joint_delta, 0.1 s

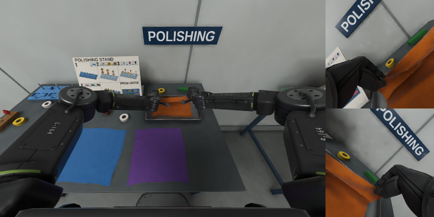R joints 90 38 -118 92 12 -48 104, 668 -171 89, 43 0 -90, 90 0 43, 0, tips 12 31 105, 18 43 106, 3 41 106, -11 38 102, -23 40 91. L joints 85 15 -117 78 17 -56 107, 678 39 58, 43 0 -90, -90 -1 -43, 0, tips 13 -29 105, 18 -43 106, 3 -42 106, -11 -39 103, -24 -40 92. Torso joints 746. Base. Head 0 48. Camera 134 -1 564, 67 0 -75, 0 -100 0

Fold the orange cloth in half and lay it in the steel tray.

R476516505532452473525500t501516494i499492497m501494497r500501500l500500500 L491505497520473480520499t501486495i499508497m500504498r500500499l500499500 B500500500
